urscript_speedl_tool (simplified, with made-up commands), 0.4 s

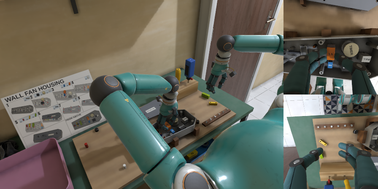R 337 563 761, -1 100 0, -85 -1 -53, 39, tips 0 -29 145, 12 28 147, -12 28 147. L 77 651 609, -2 100 2, 85 1 53, 16, tips 0 17 145, 12 -17 146, -12 -17 147. Base. Camera 736, -5 60 80, 100 7 0

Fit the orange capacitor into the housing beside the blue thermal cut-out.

right: speedl(in_tool([0.000, 0.000, 0.000, 0.00, 0.00, 0.00]), a=5)
right: rq_move(175)
right: set_thumb([0.000, 0.000, 0.000])
right: set_index([0.000, 0.000, 0.000])
right: set_middle([0.000, 0.000, 0.000])
left: speedl(in_tool([0.000, 0.001, 0.010, 0.00, 0.00, 0.00]), a=5)
left: rq_move(253)
left: set_thumb([0.000, 0.000, 0.000])
left: set_index([0.000, 0.000, 0.000])
left: set_middle([0.000, 0.000, 0.000])
set_base([0.000, 0.000, 0.000])
